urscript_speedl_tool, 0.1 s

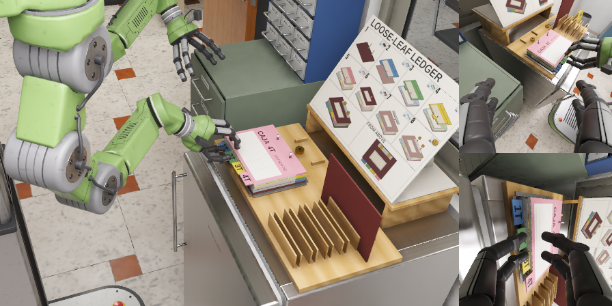R 45 935 1119, 72 62 29, 58 -78 24, 22, tips 19 -21 147, 18 18 147, -18 17 146, -18 -20 147. L -34 842 1360, 55 69 -47, -55 -12 -83, 126, tips 18 74 147, 18 -74 147, -18 -74 147, -18 74 147. Base. Camera 1015, 3 65 76, 100 -5 0

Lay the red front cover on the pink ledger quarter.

speedl(in_tool([-0.003, 0.000, -0.054, 0.07, 0.01, 0.00]), a=5) # right
rq_move(250) # right
set_thumb([0.000, 0.000, 0.000]) # right
set_index([0.000, 0.031, 0.009]) # right
set_middle([0.000, 0.028, 0.009]) # right
set_ring([0.000, -0.019, 0.008]) # right
speedl(in_tool([0.000, 0.000, 0.000, 0.00, 0.00, 0.00]), a=5) # left
rq_move(0) # left
set_thumb([0.000, 0.000, 0.000]) # left
set_index([0.000, 0.000, 0.000]) # left
set_middle([0.000, 0.000, 0.000]) # left
set_ring([0.000, 0.000, 0.000]) # left
set_base([0.000, 0.000, 0.00])
